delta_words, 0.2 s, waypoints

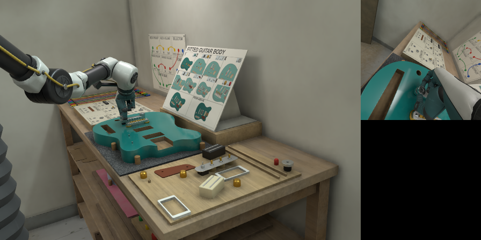R -249 364 1222, 0 100 1, -31 -1 95, 7, tips 17 32 107, 18 63 108, 7 45 69, -10 42 62, -22 41 56. Base. Camera 1272, -2 30 95, 100 7 0

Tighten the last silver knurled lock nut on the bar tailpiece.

R left 1 away 1 open 3t503497499i499503500m500500500r500500500l500500500 B500500500
